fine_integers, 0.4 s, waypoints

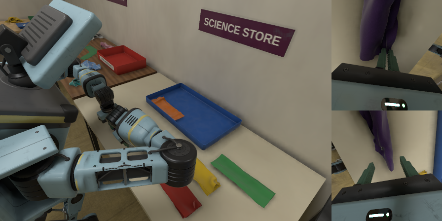R 414 -99 72, 35 15 -93, 94 -7 34, 70. L 408 103 13, 6 0 -100, -100 -4 -6, 7. Base. Camera 119 -638 714, 53 58 -62, 75 -66 2
41447,-9901,7169,21319,20523,5485,6980,40785,10261,1349,-22394,21470,-707,716,0,0,0

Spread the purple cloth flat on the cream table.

41537,-9912,7157,21322,20524,5479,6980,41118,10309,1036,-22403,21431,-655,0,-51,0,8
